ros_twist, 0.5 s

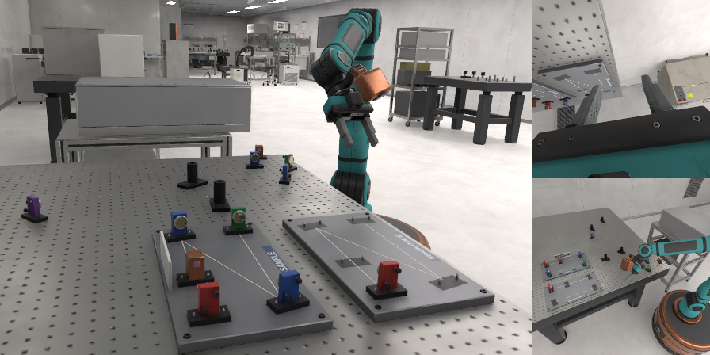R 626 328 143, 32 63 -71, -89 45 0, 59. Base. Camera 1641 862 354, -75 -61 -26, -64 77 3

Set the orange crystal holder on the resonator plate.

twist: {linear: {x: -0.087, y: -0.228, z: -0.005}, angular: {x: -0.02, y: 0.01, z: -0.17}}
gripper: {position: 0.059}
cmd_vel: {linear: {x: 0.000, y: 0.000}, angular: {z: 0.000}}
